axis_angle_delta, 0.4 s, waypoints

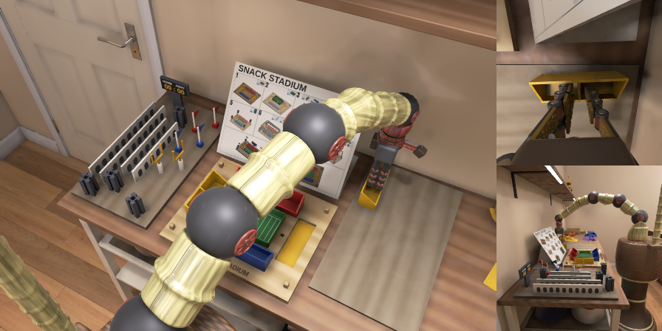R 786 -183 60, 0 0 -100, 100 6 0, 20. Base. Camera -99 -283 1085, 55 34 -76, 51 -86 -1

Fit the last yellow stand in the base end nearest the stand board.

position: 0.1 0.0 -0.1; gripper: 0.0
base: 0.0 0.0 0.0
